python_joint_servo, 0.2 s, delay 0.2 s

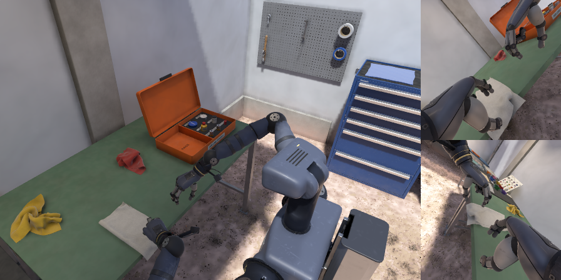R joints 118 42 -130 109 120 -17 -18, 532 -79 888, 10 19 -98, 47 86 21, 50, tips 15 14 125, 24 79 126, 6 80 125, -10 40 66, -21 39 59. L joints 54 50 -63 131 22 -66 57, 518 108 867, 38 -13 -92, -85 34 -40, 59, tips 15 -10 124, 24 -84 126, 7 -84 126, -10 -40 66, -22 -39 60. Torso joints 569. Base. Camera -26 559 1803, 45 -68 -58, -83 -56 1
right.servo_j([2.067, 0.741, -2.264, 1.894, 2.092, -0.303, -0.315])
right.gripper.move(0.050)
right.move_thumb(0.015, 0.014, 0.125)
right.move_index(0.024, 0.079, 0.126)
right.move_middle(0.006, 0.080, 0.125)
right.move_ring(-0.010, 0.040, 0.066)
right.move_little(-0.021, 0.039, 0.059)
left.servo_j([0.938, 0.881, -1.100, 2.290, 0.389, -1.151, 0.995])
left.gripper.move(0.059)
left.move_thumb(0.015, -0.010, 0.124)
left.move_index(0.024, -0.084, 0.126)
left.move_middle(0.007, -0.084, 0.126)
left.move_ring(-0.010, -0.040, 0.066)
left.move_little(-0.022, -0.039, 0.060)
torso.move(0.569)
base.move(0.000, 0.000, 0.000)

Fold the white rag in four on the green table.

right.move_ring(-0.010, 0.041, 0.066)
left.servo_j([0.707, 0.843, -1.124, 2.350, -0.155, -1.183, 1.208])
left.move_ring(-0.010, -0.041, 0.065)
left.move_little(-0.021, -0.039, 0.060)
